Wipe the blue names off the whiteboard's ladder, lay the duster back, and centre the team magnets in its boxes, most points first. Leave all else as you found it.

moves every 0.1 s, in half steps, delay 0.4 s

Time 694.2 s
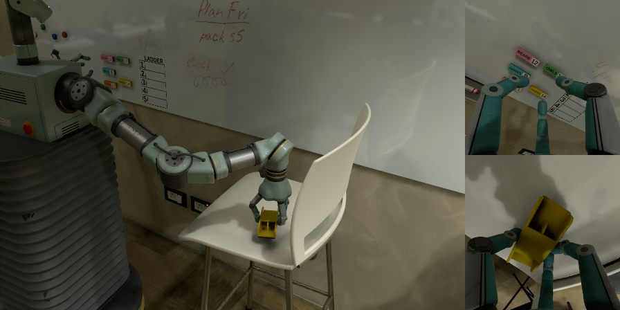C527 R529693524500600502598500482039t500455646i507517640m492517640e460639510 L332634752558500582536410475050t500533647i529483647m471483647e237606682

Rt500498500i501501500m499501500
Rt500497500i503500500m498501500
Rt500497499i504501500m496501500
Rt500493500i515505503m485505503
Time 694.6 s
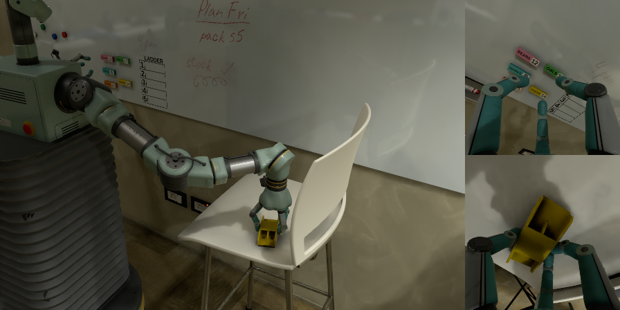C527 R529698523500600501598501482039t500455646i507517640m492517640e461641511 L331634752558500582536410475050t500533647i529483647m471483647e237606682

Rt500484500i534512505m468510505
Ri534509505m467509505
Rt500493500i525506503m475506503
R498498498t500502500i513501501m487502501
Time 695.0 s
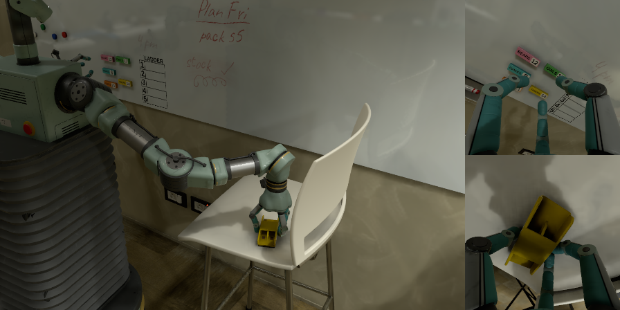C527 R530700523499600501598501482045t500451646i509519640m491519640e460641511 L332634752558500582536410475050t500533647i529483647m471483647e237606682

Rt500505501m494501501
Rt500507500m497500500
Rm498500500
R498496500i501500500
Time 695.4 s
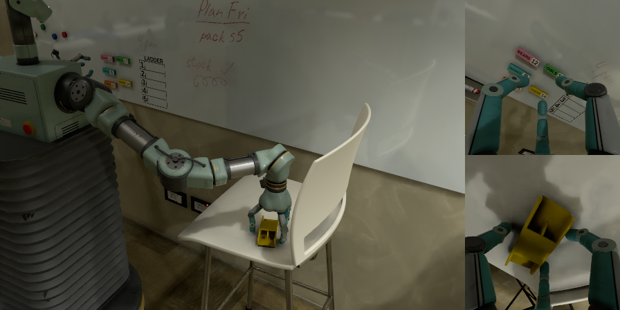C527 R529699523500600501598500482094t500436646i542528646m458528646e460641511 L331634752558500582536410475050t500533647i529483647m471483647e236606682

hold
hold
hold
hold
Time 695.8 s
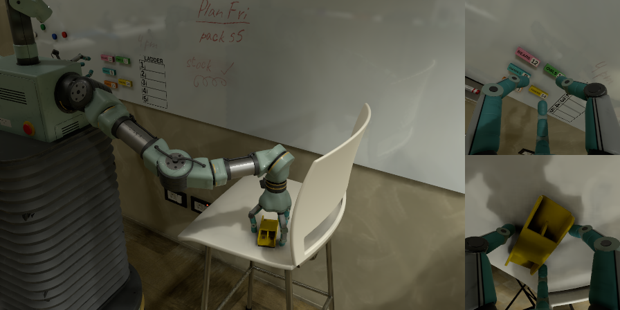C527 R529700523500600501598500482095t500444646i548528646m452528646e460642511 L331634752558500582536410475050t500533647i529483647m471483647e236606682

R496496501
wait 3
R498484500 L502512512497500496500
R498470500 L505528527494500491500
R494444501500500498500 L512558553488500482500
R488426502499500494500 L517582574485500474500
R473416505495500483500 L521598586482500471500
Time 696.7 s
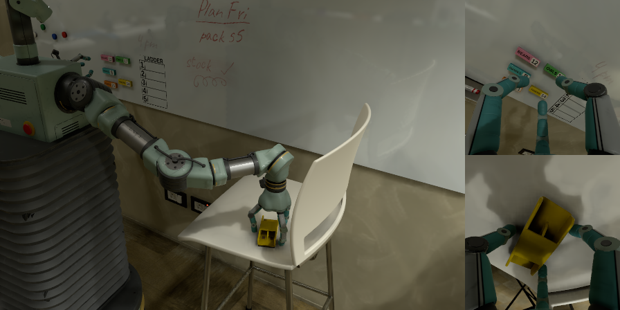C527 R529700524500600501598500482095t500444646i548528646m452528646e460642511 L331634752558500582536410475050t500533647i529483647m471483647e237606682

R455418511493500473500 L520600590480500471500
R436422515488500462500 L519596586480500471500e580560541
R424424517487500454500e417530439 L519594584480500473500
R416426521486500448500e414532446 L520590580483500475500
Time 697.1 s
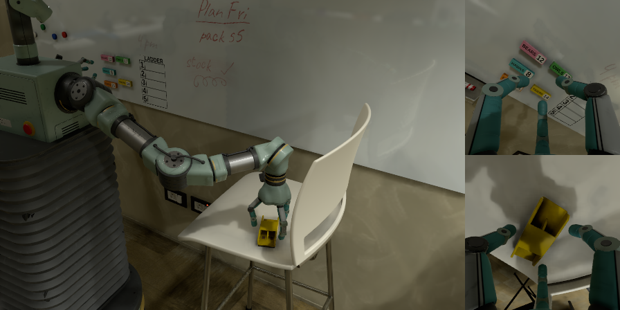C527 R529692524501600500598499482095t500444646i548528646m452528646e460639509 L334642759558500582528406480050t500533647i529483647m471483647e242610686

R413424523485500446500e417528453 L521582577483498477500
R415428525486500448500e428524463 L521564567486498480500
R431440520488500458500e447528482 L518536547
R452460514492500469500e467532498 L512514528
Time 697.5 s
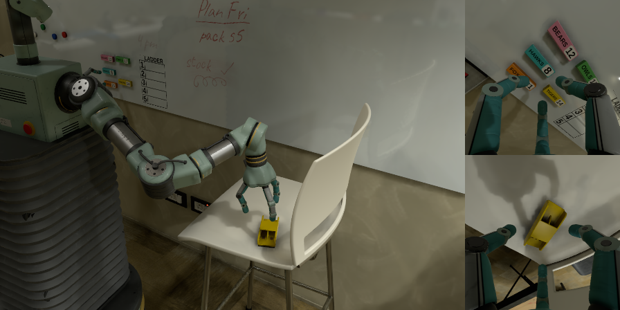C527 R520679526520598494596479482095t500444646i548528646m452528646e448641499 L338659774558499581512401491050t500533647i529483647m471483647e255620694

R475478507e487522505
hold
hold
hold
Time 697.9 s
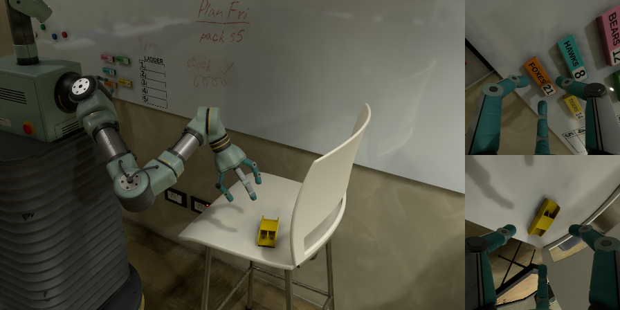C527 R507667530549586486585449485095t500444646i548528646m452528646e435646492 L342672786558499582501400499050t500533647i529483647m471483647e268630697

hold
hold
R500498498
hold
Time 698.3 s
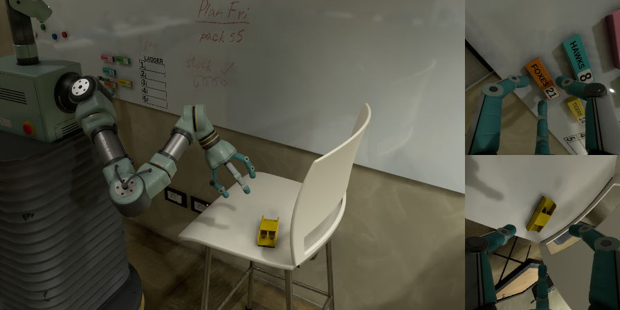C527 R505665531555582484581443486095t500444646i548528646m452528646e433649492 L342672788557500582500400500050t500533647i529483647m471483647e270631698

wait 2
L499498506
L500500512498500498500i499501500m501500500
L505502515t500494499i492505498m508504498
L509502515t500497500i498501500m502501500
L506508511500500500500t500492498i490505497m510506497
L503514505t500501501i502499501m498499501
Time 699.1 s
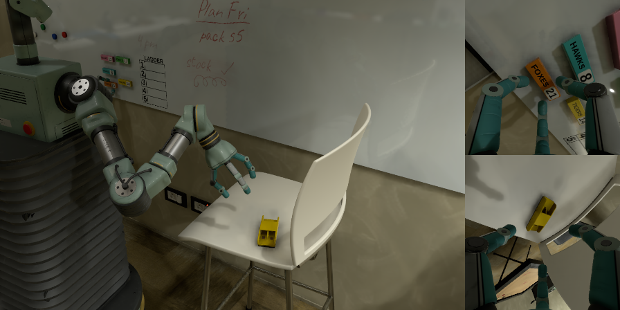C527 R505665531555582484581443486095t500444646i548528646m452528646e433649492 L342672788557500582500400500050t500533647i529483647m471483647e270631698

L500524502
R498498498 L500528500
L498522500
L498516498t500502499i503498500m497498500
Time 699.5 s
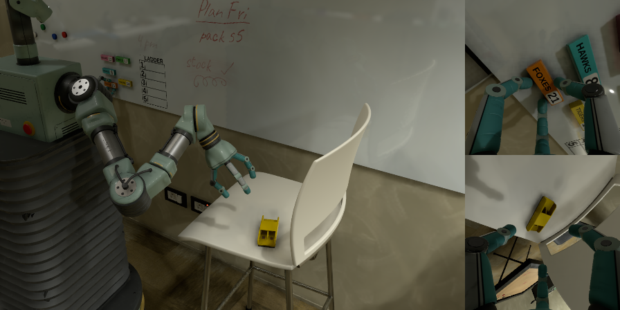C527 R505665531555582484581443486095t500444646i548528646m452528646e433649492 L344673791558500582500400500038t500529646i522487645m478487645e273632698

Lm497499500
hold
Lt500499499
Lt500498499
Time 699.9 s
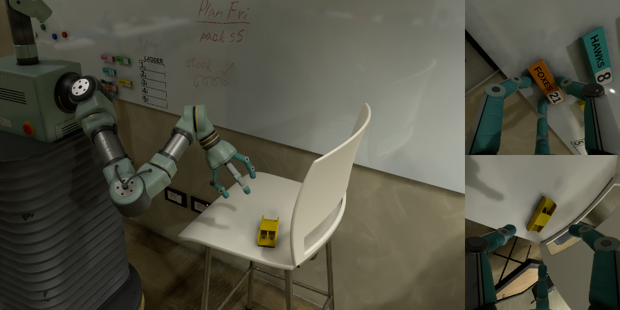C527 R505665530555582484581443486095t500444646i548528646m452528646e433649492 L344677791558500582500400500046t500532648i526485647m474485647e276635698

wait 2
L494496491t500497500
L487492486502502500500
L475482485507508496500
L464472491515516491500t500497500
L455462501520522488500t500499500
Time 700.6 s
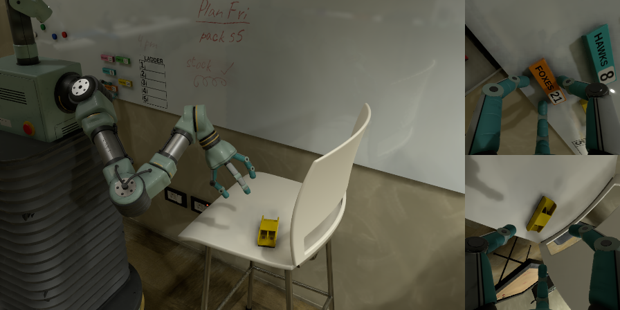C527 R505665530555582484581443486095t500444646i548528646m452528646e433649492 L344678791558500582500400500051t500535646i528484647m471484647e276635698

L456460507522526487500t500501500
L471470508516522491500
L487482505
L496490503504506497500
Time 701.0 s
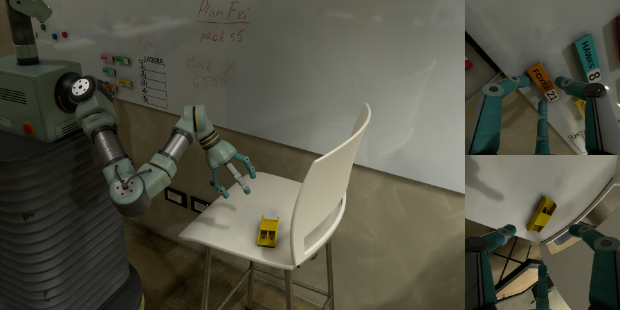C527 R505665530555582484581443486095t500444646i548528646m452528646e433649492 L340675789562495579497400495049t500532647i528484647m471484647e272635697

hold
R500498498
hold
hold
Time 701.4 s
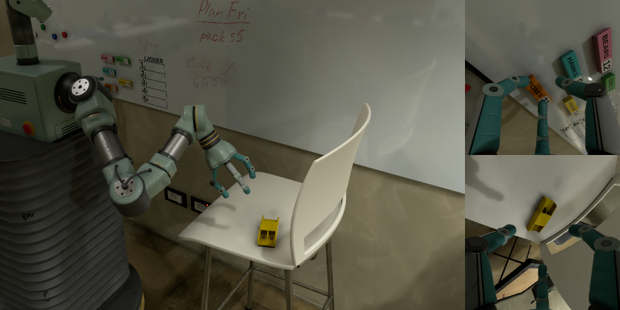C527 R505665531555582484581443486095t500444646i548528646m452528646e433649492 L336671790570485570491401488050t500533647i528484647m471484647e274637697

L503498504
L508498511
L513496514
L514496511
L510496508
hold
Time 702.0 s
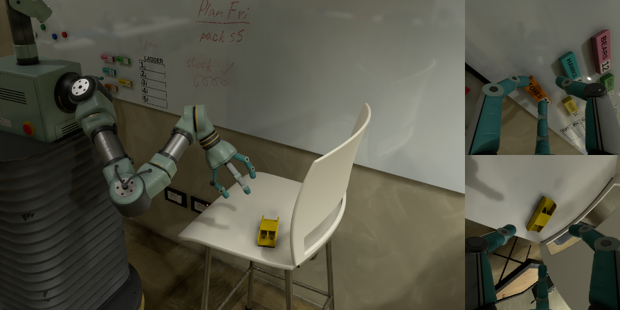C527 R505665530555582484581443486095t500444646i548528646m452528646e433649492 L335670791570484570491401487050t500533647i528484647m471484647e274637697

hold
L502496500
Lm500499501
Lm500498501
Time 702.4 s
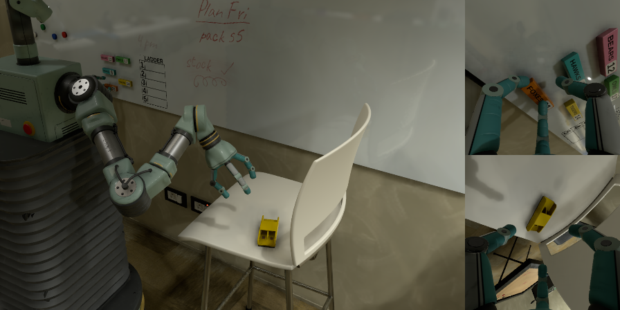C527 R505665531555582484581443486095t500444646i548528646m452528646e433649492 L337670793570485570491401487050t500533647i529484647m471484646e278639697

L504496499
hold
L505496497
L509496494
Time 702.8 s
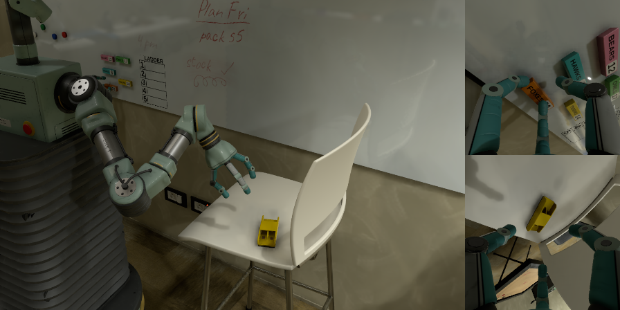C527 R505665530555582484581443486095t500444646i548528646m452528646e433649492 L337671793570485570491401487050t500533647i529484647m472485646e278639697

L514494489m499497501
L522494486
L531492480
L540494474i497500499m497498501
L549492468
L552492465
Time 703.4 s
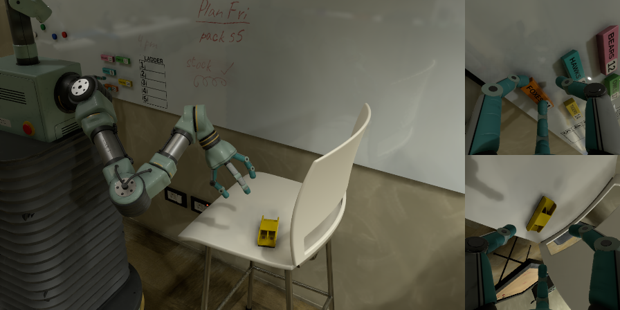C527 R505665531555582484581443486095t500444646i548528646m452528646e433649492 L338671792570485570491401487050t500533647i530483647m473484646e278638697

L556492462i496500499m498498501
L556492462
L557494460i496501499
L558492462
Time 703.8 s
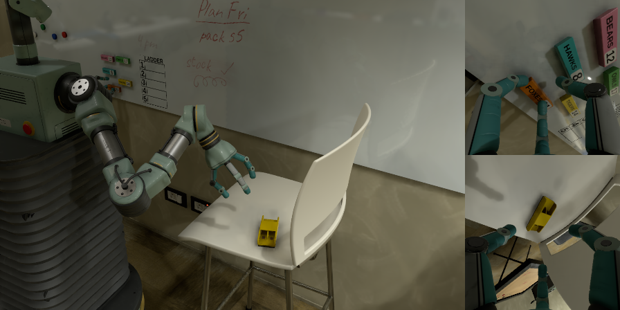C527 R505665530555582484581443486095t500444646i548528646m452528646e433649492 L344670788570485570491401487051t500533647i530483647m472483646e276637697

L558492462
L558492462i496501500m501499500
L556494462i496501500
L554494463m501500500
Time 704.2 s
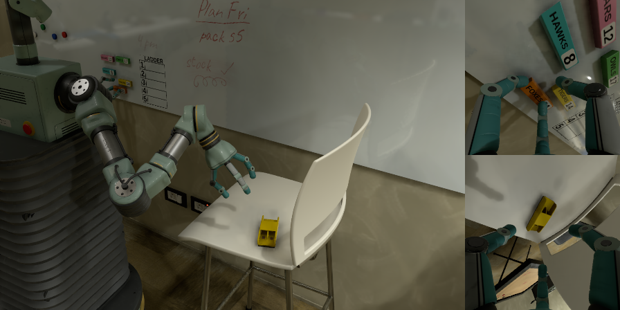C527 R505665530555582484581443486095t500444646i548528646m452528646e433649492 L352670782570485570491401487052t500533647i529483646m470483647e275637697

L547494468
L538494474m501500501
L529494480
L520494486i498501500
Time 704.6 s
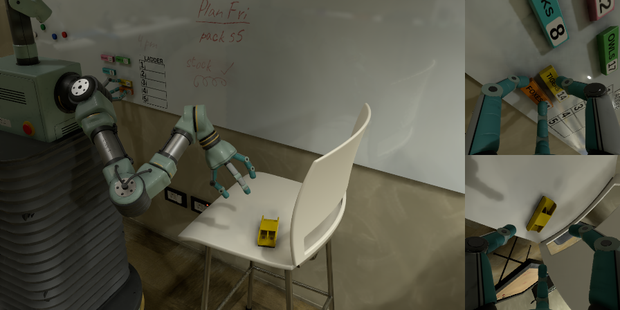C527 R505665530555582484581443486095t500444646i548528646m452528646e433649492 L361669776570485570491401487051t500533647i528483646m470483647e276638697

L515494491
hold
hold
Li498500499
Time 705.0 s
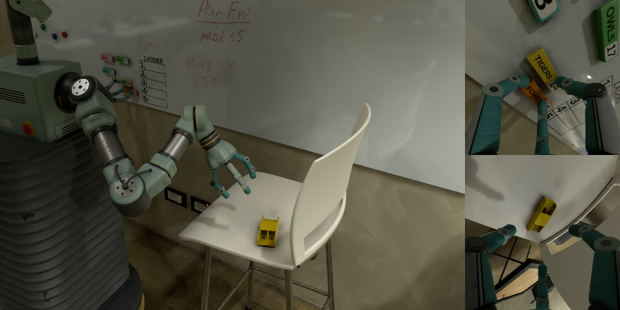C527 R505665530555582484581443486095t500444646i548528646m452528646e433649492 L368669772570485570491401487050t500533647i528484647m472483647e278639697

Lm499499500
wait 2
L505496497m498499500
L507496496
L515496491
L520496488m498500501
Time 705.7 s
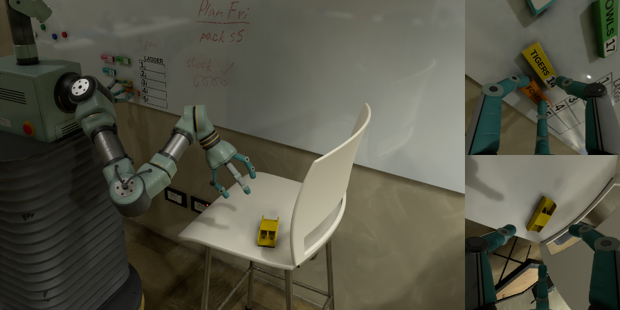C527 R505665530555582484581443486095t500444646i548528646m452528646e433649492 L369669770570485570491401487050t500533647i529484647m472483646e279639697

L529494480
L534494477i498499500
L541494471m499499501
L549494468
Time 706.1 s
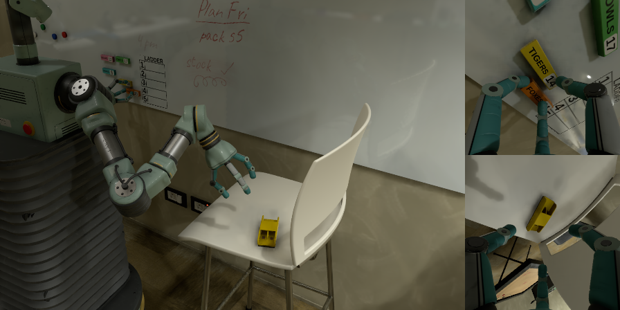C527 R505665530555582484581443486095t500444646i548528646m452528646e433649492 L370669770570485570491401487050t500533647i528484646m472483646e279639697

L552494465
L552494463
L552494463i498501499m500498501
L552494465
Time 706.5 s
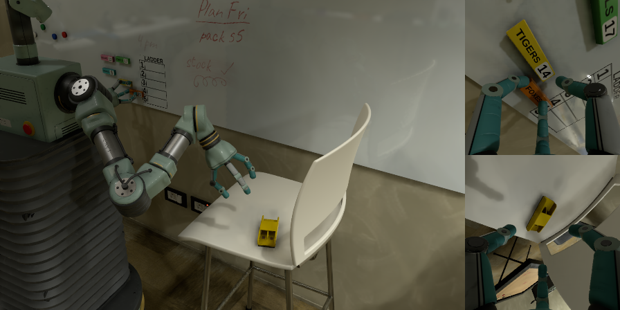C527 R505665530555582484581443486095t500444646i548528646m452528646e433649492 L376668766570485570491401487051t500533647i529483647m471484646e281641697

L550494466
L550492466
L550492466i497501500m500498501
L552494465i496501500
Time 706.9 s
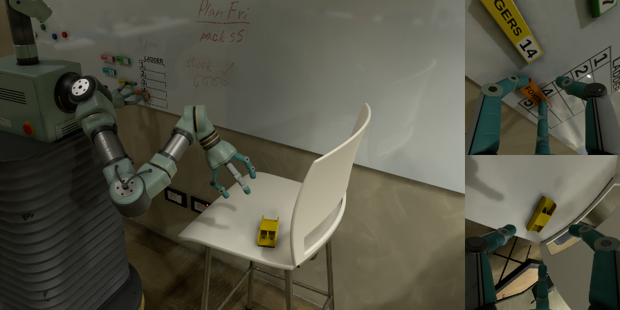C527 R505665530555582484581443486095t500444646i548528646m452528646e433649492 L384668760570485570491401487051t500533647i530483647m471484647e285643697

L548494466
L545494469
L536494477
L527494482
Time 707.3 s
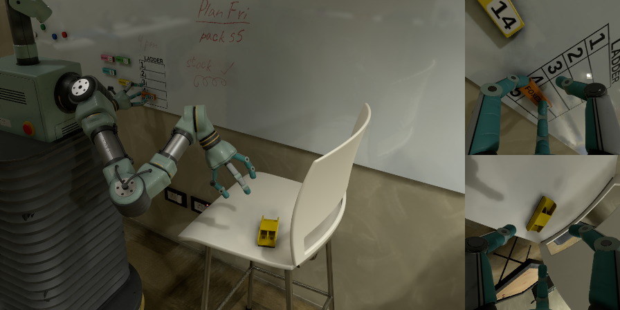C527 R505665530555582484581443486095t500444646i548528646m452528646e433649492 L392668754570485570491401487051t500533647i530483647m471484647e290645697

L518494488
L513494491m500498500
Lm500499500
Li498500499
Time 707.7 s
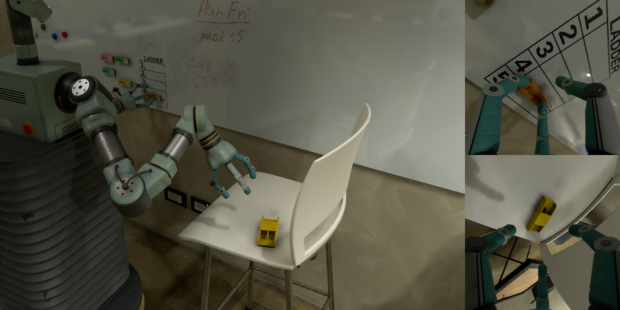C527 R505665530555582484581443486095t500444646i548528646m452528646e433649492 L399667749570485570491401487050t500533647i529484647m471483647e295647696

hold
hold
L495498497
L488502492m499500500
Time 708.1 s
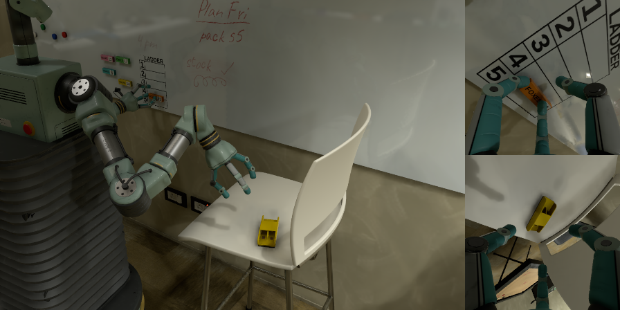C527 R505665530555582484581443486095t500444646i548528646m452528646e433649492 L401667748570485570491401487050t500533647i528484647m472483647e297647696

L487514484502496498500
L491528475503492495500
L512534469506482491500i501500500m500501500
L533534471507474486500i502500501
L540522486508474488500
L535512501504482491500
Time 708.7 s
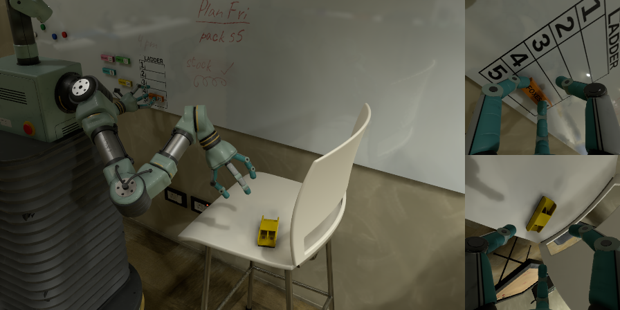C527 R505665530555582484581443486095t500444646i548528646m452528646e433649492 L400668747569484570491401487050t500533647i527484646m471483647e296648695

L520496510503490495500
L510488510
L501476506
L500468502
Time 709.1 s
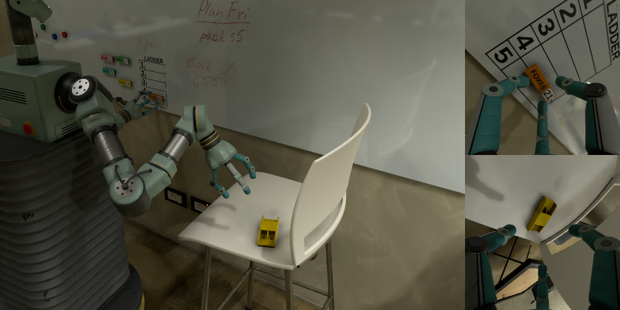C527 R505665530555582484581443486095t500444646i548528646m452528646e433649492 L404674743560478577487403482050t500533647i528484647m471483647e305659689

L498454500
L498444498e492472520
L498432498
L498428498
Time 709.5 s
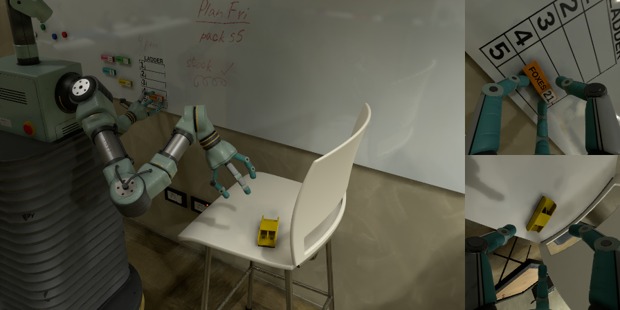C527 R505665530555582484581443486095t500444646i548528646m452528646e433649492 L407673745556476579486403480051t500533647i529483647m471482647e310660687

L498424500m500503499
L498424500
L500422498i500502499
L500424498m500503500
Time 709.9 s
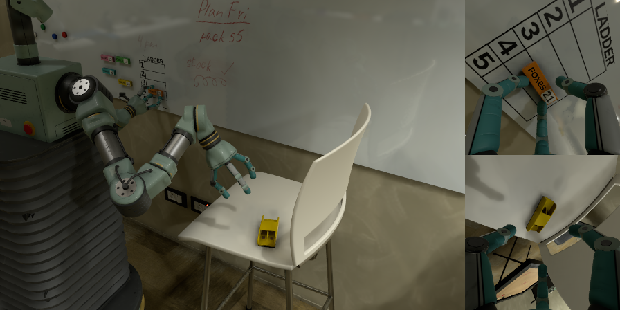C527 R505665530555582484581443486095t500444646i548528646m452528646e433649492 L407665745556476579486403480051t500533647i529483647m471482647e308656690

L498426498
L498430498
L498442498e499468515
L498450500i500502500m500503500
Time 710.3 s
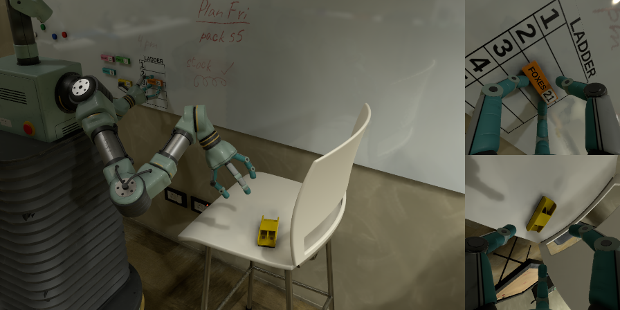C527 R505665530555582484581443486095t500444646i548528646m452528646e433649492 L407653745556476579486403481051t500533647i529483647m471483646e306651693

L498468500
L498480500
hold
hold
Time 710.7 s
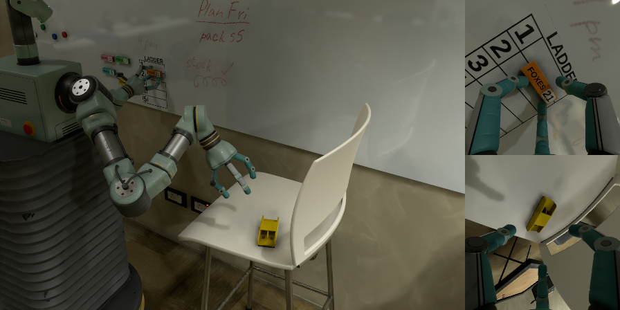C527 R505665530555582484581443486095t500444646i548528646m452528646e433649492 L407642744556476579486403481051t500533647i529483646m471483647e305646696

hold
L493498493i499501501
L486500489m501501500
L469498486500502500500
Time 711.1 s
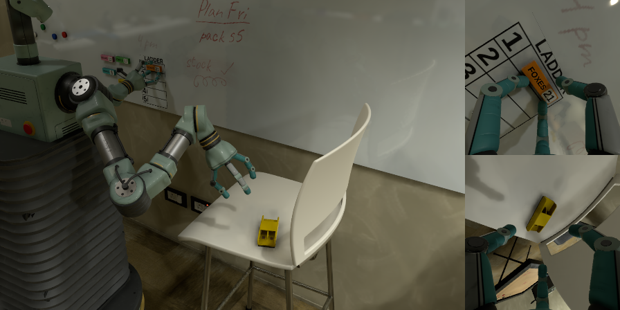C527 R505665530555582484581443486095t500444646i548528646m452528646e433649492 L407638745556476579486403480051t500533647i529483646m471484647e305643697

L447496492498504502500
L418490520498506502500m500499500
L394484550497508505500i501500499
L378478573497510505500e376438510
L373476578497512505500
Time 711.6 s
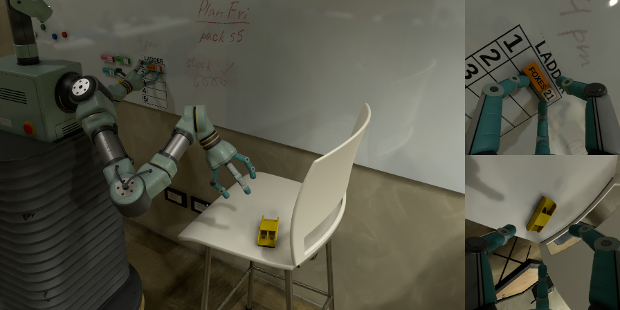C527 R505665530555582484581443486095t500444646i548528646m452528646e433649492 L406638743556476579486403480050t500533647i528484647m472484647e303644697

L371476581497514505500
L373478580495514507500
L373476580495512507500
L379476579495512507500
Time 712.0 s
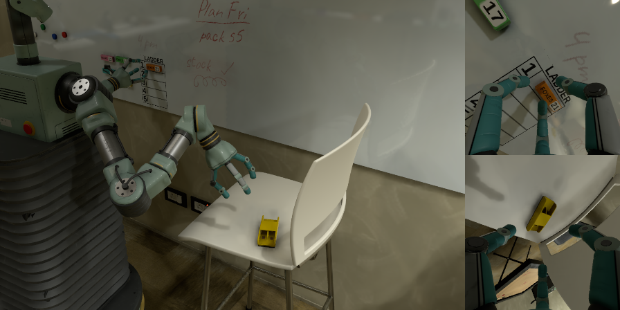C527 R505665530555582484581443486095t500444646i548528646m452528646e433649492 L390636749560478577487402482050t500533647i528484646m472484647e286638699

L407482567e444472483
L441488552498506502500
L478494533
L496496519
